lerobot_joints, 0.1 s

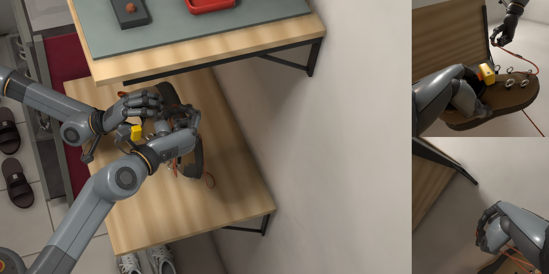R joints 34 79 -30 118 30 -17 143, 652 -178 442, 41 91 -9, 91 -41 -2, 0, tips 17 40 107, 24 49 108, 6 45 63, -14 42 56. L joints 31 28 -49 80 -113 -43 152, 645 -40 225, 90 -43 -11, -11 2 -99, 58, tips 18 -9 124, 27 -81 125, 6 -86 125, -16 -88 121. Torso joints 654. Camera 324 -1005 1558, 25 53 -81, 93 -36 5
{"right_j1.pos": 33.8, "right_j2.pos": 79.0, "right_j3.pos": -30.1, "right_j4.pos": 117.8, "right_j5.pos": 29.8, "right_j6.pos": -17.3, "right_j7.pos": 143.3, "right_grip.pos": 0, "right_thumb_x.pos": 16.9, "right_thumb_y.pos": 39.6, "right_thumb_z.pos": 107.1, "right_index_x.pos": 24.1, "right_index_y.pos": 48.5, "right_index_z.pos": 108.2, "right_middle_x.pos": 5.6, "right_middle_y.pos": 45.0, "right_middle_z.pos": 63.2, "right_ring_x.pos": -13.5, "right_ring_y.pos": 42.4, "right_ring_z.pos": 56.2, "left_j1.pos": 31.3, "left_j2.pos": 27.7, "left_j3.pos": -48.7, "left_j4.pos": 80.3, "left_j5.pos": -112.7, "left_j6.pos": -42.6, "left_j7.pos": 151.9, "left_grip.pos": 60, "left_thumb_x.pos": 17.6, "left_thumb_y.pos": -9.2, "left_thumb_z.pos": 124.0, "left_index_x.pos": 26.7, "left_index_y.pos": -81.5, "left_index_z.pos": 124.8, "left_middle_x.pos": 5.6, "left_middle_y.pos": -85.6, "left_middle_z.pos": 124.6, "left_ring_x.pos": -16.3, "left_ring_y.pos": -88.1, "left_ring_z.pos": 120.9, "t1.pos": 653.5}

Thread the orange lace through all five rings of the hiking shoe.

{"right_j1.pos": 34.4, "right_j2.pos": 76.5, "right_j3.pos": -30.2, "right_j4.pos": 119.2, "right_j5.pos": 28.2, "right_j6.pos": -20.0, "right_j7.pos": 143.2, "right_grip.pos": 0, "right_thumb_x.pos": 18.5, "right_thumb_y.pos": 46.8, "right_thumb_z.pos": 103.7, "right_index_x.pos": 23.1, "right_index_y.pos": 41.6, "right_index_z.pos": 103.5, "right_middle_x.pos": 5.6, "right_middle_y.pos": 44.8, "right_middle_z.pos": 63.8, "right_ring_x.pos": -13.3, "right_ring_y.pos": 41.7, "right_ring_z.pos": 56.9, "left_j1.pos": 31.4, "left_j2.pos": 27.9, "left_j3.pos": -48.7, "left_j4.pos": 80.5, "left_j5.pos": -112.9, "left_j6.pos": -42.9, "left_j7.pos": 151.9, "left_grip.pos": 44, "left_thumb_x.pos": 23.3, "left_thumb_y.pos": -60.2, "left_thumb_z.pos": 108.0, "left_index_x.pos": 26.7, "left_index_y.pos": -53.7, "left_index_z.pos": 118.9, "left_middle_x.pos": 5.6, "left_middle_y.pos": -70.5, "left_middle_z.pos": 122.2, "left_ring_x.pos": -22.3, "left_ring_y.pos": -82.3, "left_ring_z.pos": 120.8, "t1.pos": 653.7}
